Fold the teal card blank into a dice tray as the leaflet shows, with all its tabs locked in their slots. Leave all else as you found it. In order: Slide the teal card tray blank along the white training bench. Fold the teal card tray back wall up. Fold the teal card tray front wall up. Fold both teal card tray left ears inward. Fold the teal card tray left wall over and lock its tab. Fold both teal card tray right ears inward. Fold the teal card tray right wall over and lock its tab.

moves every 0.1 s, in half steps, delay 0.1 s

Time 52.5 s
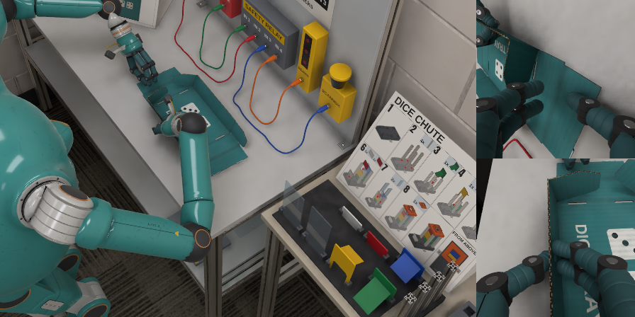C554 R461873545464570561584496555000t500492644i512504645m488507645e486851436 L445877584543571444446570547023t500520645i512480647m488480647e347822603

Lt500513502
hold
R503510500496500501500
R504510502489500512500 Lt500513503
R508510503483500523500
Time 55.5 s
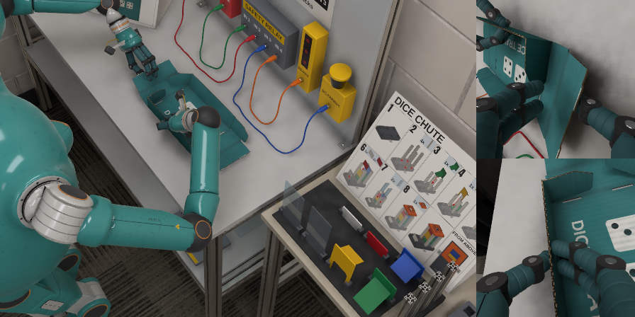C554 R463873546451569553582518554000t500492644i512503645m488507645e486849442 L445873584544571445443570543026t500522646i512480647m488480647e346819604

L503496497501502499500t500498499
L507468481506508492500
R497510497 L515440463509514486500
L530440452511516488500
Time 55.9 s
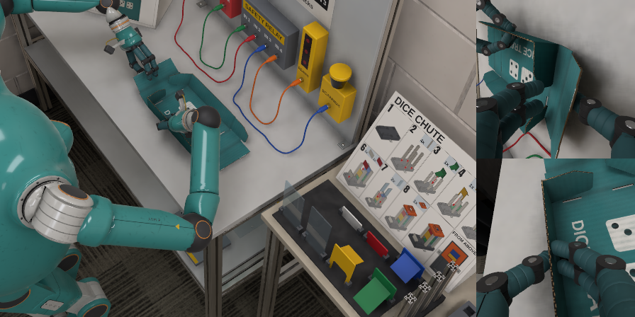C554 R463873546451569553582517554000t500492644i512503645m488507645e486849442 L447866580545570445450571549025t500521645i512480647m488480647e346817604

L544456450508516491500
L550472445503512495500e551500500
L546488443
L537506454
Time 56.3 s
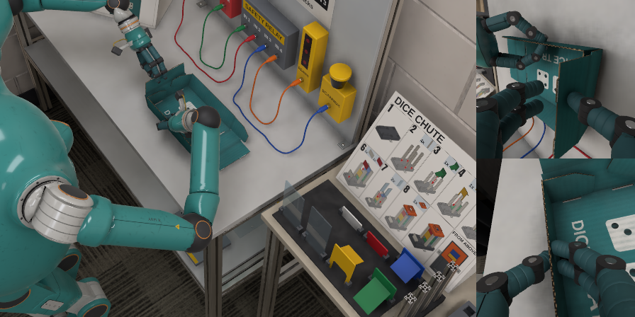C554 R463873546451569553582517554000t500492644i512503645m488507645e486849442 L457859569544571445457571556025t500521645i512480647m488480647e356817604

L523518472t500502500i500497500m500497500
L494508508
L465498548t500504500i500496500m500496500
L445500573t500507501i500496500m500496500
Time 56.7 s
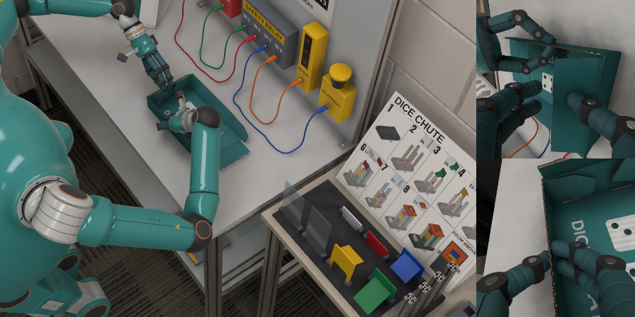C554 R463873546451569553582517554000t500492644i512503645m488507645e486849442 L456861570544571444457571556029t500523645i512477647m488477647e355818604

L437506583t500507501e442480504
L439512579t500506501i500495500m500496500
L447520569501500501500t500503500
L462536553
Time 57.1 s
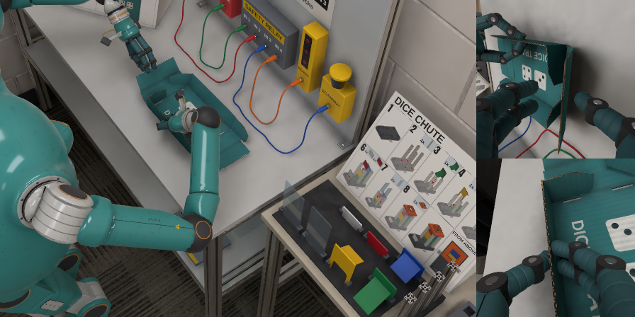C554 R463873546451569553582517554000t500492644i512503645m488507645e486849442 L442863586544570444457571556040t500530646i512472647m488473647e344815604

L475548535
L488534516
L497512505
hold
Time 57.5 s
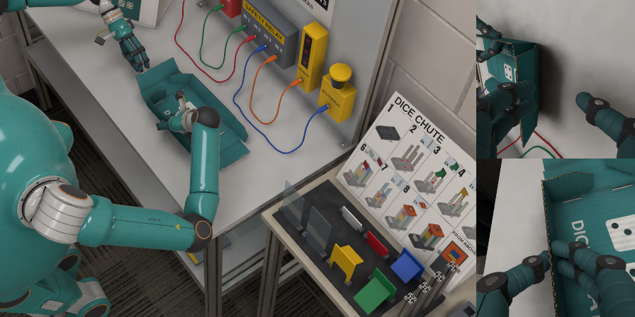C554 R463873546451569553582517554000t500492644i512503645m488507645e486849442 L439870591544571444457571556042t500530646i512471647m488472647e342817604

hold
L512518487
L526530472
L538504453
L549468440
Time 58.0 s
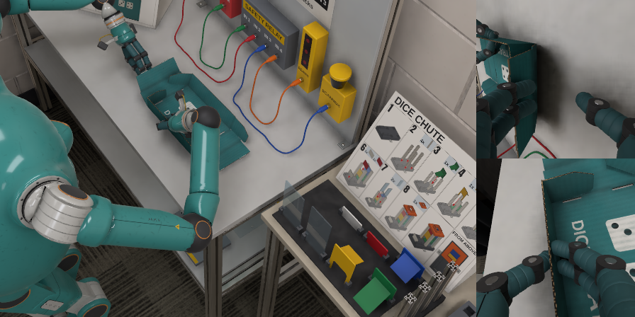C554 R463873546451569553582517554000t500492644i512503645m488507645e486849442 L442874587544571444457571556042t500530646i512471647m488472647e346820604

L550468436e540492502
L546486437e541498501
L538504447504500504500
L531516459508500509500
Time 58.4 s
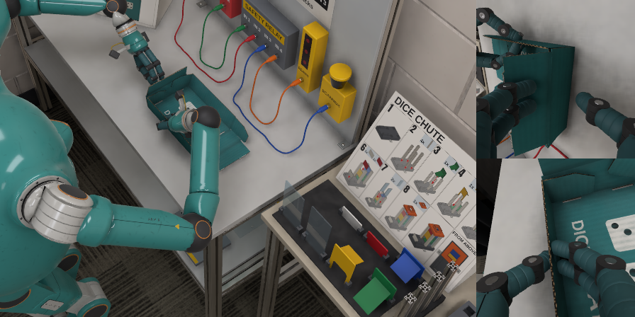C554 R463873546451569553582517554000t500492644i512503645m488507645e486849442 L453869573543572445456570557041t500530646i512472647m488472647e354820604

L521516476512500511500
L512520487516500512500t500499500i500499500m500501500
L508520491522500515500
L508520491526500520500t500497500m500502500
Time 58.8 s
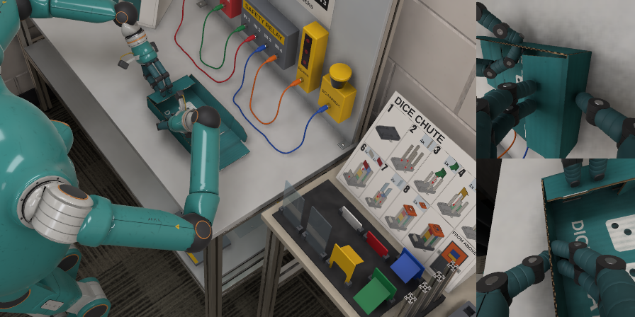C554 R463873546451569553582517554000t500492644i512503645m488507645e486849442 L457872569536581453451559564041t500530646i512472646m488472647e362819604

L508518491527500521500t500495499i500503500m500504499
L506516492524500521500t500494499i500504500m500505499
L503514495516498515500
Li500504500
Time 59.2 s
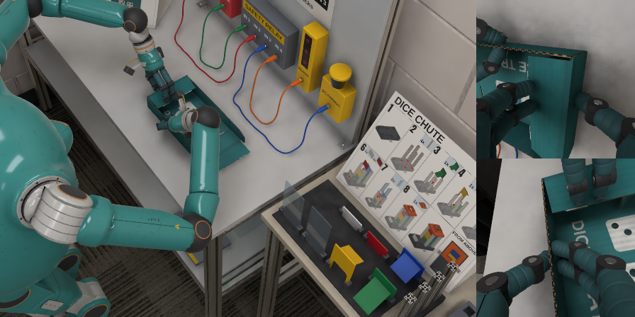C554 R463873546451570553582517554000t500492644i512503645m488508645e486849442 L458874568524592469444540573040t500529646i512472646m488473646e371815603

L499520499503500503500
hold
L500518500
L500504497
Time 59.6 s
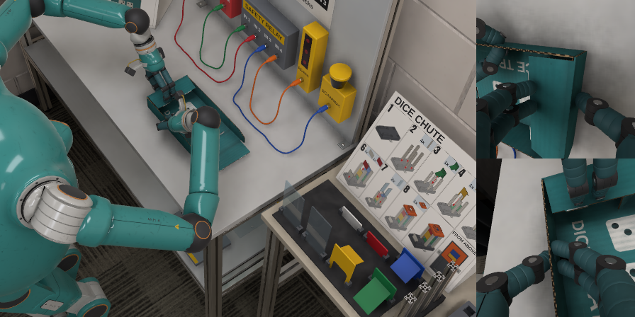C554 R463873546451569553582517554000t500492644i512503645m488508645e486849442 L458874568524592469444539573039t500529646i512472646m488473646e371815603

L500490497
L500488497
L501492499
L501512499t500493498i500503499m500503499e503498500
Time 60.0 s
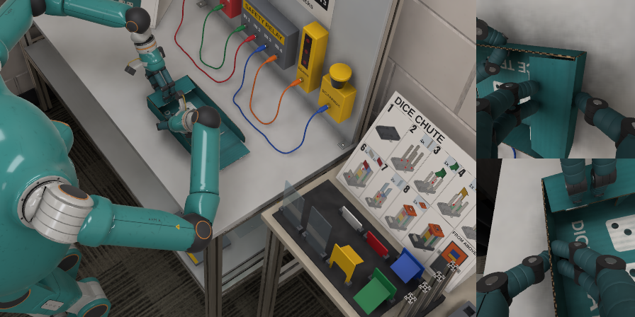C554 R463873546451569553582517554000t500492644i512503645m488507645e486849442 L457872567523593470443537573037t500528646i512475646m488475646e371814603

L503528500m500504499
L503524500i500503500
L501520499m500504500
hold
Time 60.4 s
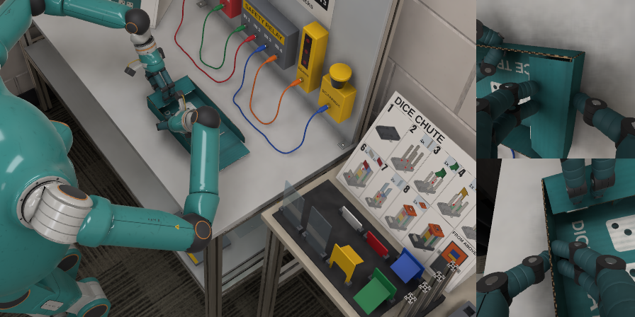C554 R463873546451570553583517554000t500492644i512503645m488508645e486849442 L457874568523593471444538573034t500526645i512474646m488475646e371814603

hold
L503502497
L503488497
L503486497
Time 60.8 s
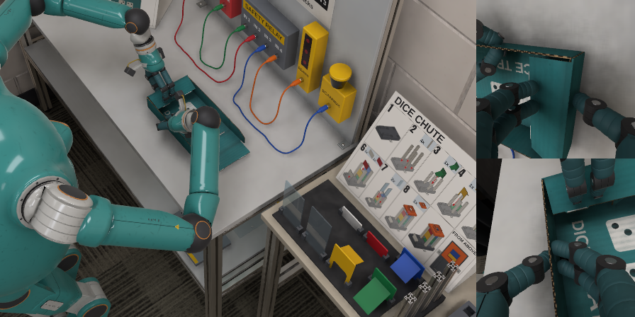C554 R463873546451569553582517554000t500492644i512503645m488507645e486849442 L457874568523593470443537573034t500526645i512475646m488476646e371814603

Li500501500m500502500
L501512499
L501528499t500496499m500499500
L503526497t500498500i500499500
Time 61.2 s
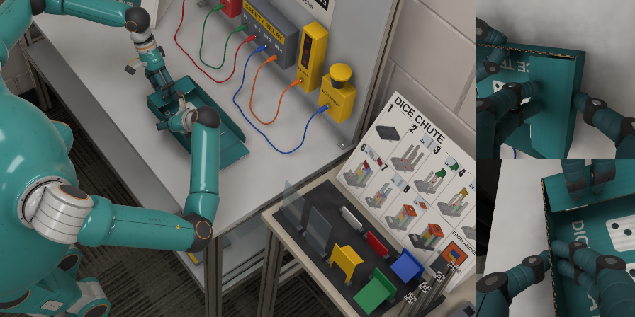C554 R463873546451570553582517554000t500492644i512503645m488507645e486849442 L457874568523593471443537574031t500526645i512477646m488478646e371814603

Lt500499500m500498500
Lt500500501i500498500
hold
L503506497501500501500t500497500i500501500m500501500
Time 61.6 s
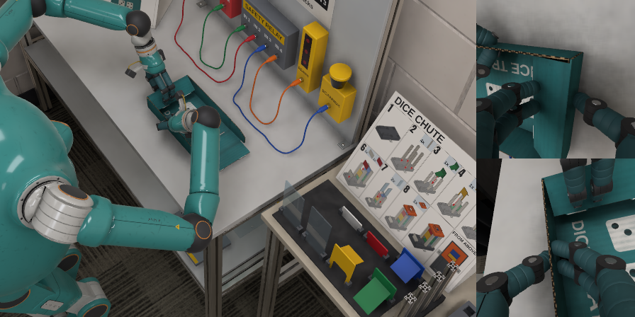C554 R463873546451570553582517554000t500492644i512503645m488507645e486849442 L457876568523593471443537574035t500527645i512475646m488476646e372815603

L503512497509500508500t500494499i500503500m500502500
L503518497520500517500
L502520496524500521500t500494499m500502500
L502518496526500523500m500502500
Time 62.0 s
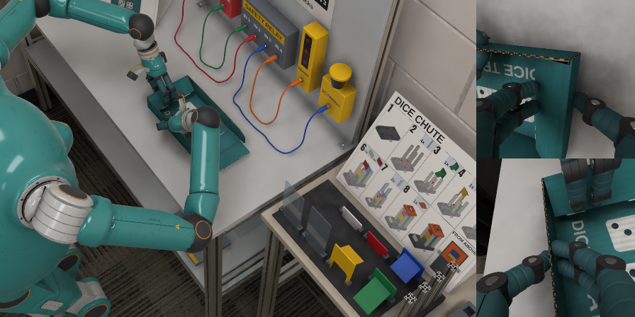C554 R463873546451570553582517554000t500492644i512503645m488507645e486849442 L457878568515597482441524577031t500525645i512477646m488477646e379814601

L501514499526500520500t500494498i500503499m500504499
L501508499522498515500t500493498i500504499m500505499
L500506500511498509500t500493498i500505499m500505499
Lt500493498m500505499
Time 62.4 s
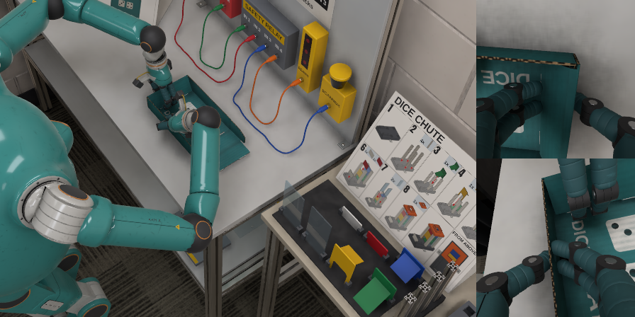C554 R463873546451569553582517554000t500492644i512503645m488507645e486849442 L457880568502600499439502579025t500522644i512480645m488480645e387812598

Lt500492498i500504499m500505499
Lt500492498i500504499m500505499
Lt500491497i500505499m500505499
Lt500490497i500505499m500506499
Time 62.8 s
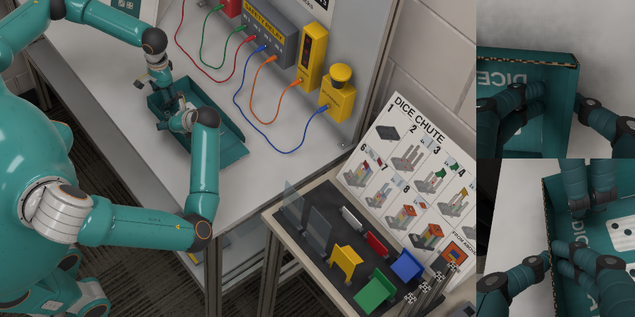C554 R463873546451570552582517554000t500492644i512503645m488507645e486849442 L457880568501600499438501579020t500520644i512483645m488483645e387812598

Rt500521489i500482489 Lt500489497i500505499m500506499
L500500500493502495500t500488496m500506499
L499500501488502492500t500487495i500505499m500506498
L497500505485500489500t500486495i500506498m500508497
